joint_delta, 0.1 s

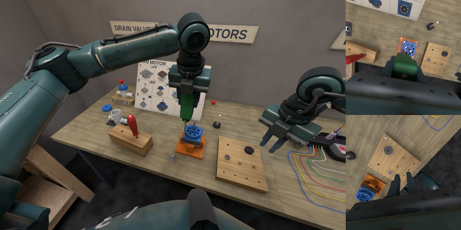R joints 98 59 -93 118 -85 92 -73, 398 -239 178, 0 0 -100, -74 -67 0, 18. L joints 97 18 -79 95 87 -99 68, 471 24 261, 21 -2 -98, -13 -99 -1, 42. Torso joints 378. Base. Head 10 41. Camera 112 14 514, 74 13 -66, 17 -99 0

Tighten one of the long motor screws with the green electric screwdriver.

R500500500499500500500500 L497501499503498502502490 B500500500
